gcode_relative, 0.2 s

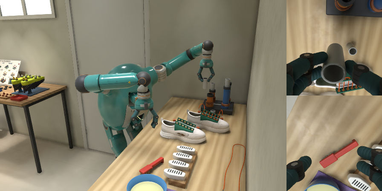R 540 -237 205, 0 1 -100, 39 92 1, 64, tips 0 -41 146, 12 40 147, -12 40 147. L 358 424 280, -1 0 -100, 87 50 -1, 23, tips 0 22 145, 12 -17 146, -12 -20 146. Base. Camera 1370 -827 710, -77 54 -32, 58 81 -3

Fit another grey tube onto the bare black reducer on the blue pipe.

T1 G91 G1 X0.0 Y0.0 Z0.0 A0.0 B0.0 C0.0 S64.7
T2 G91 G1 X-0.5 Y47.7 Z7.1 A0.0 B0.0 C0.0 S8.1
T2 M100 (thumb) 0.0 -1.0 0.0
T2 M100 (index) 0.0 1.6 0.0
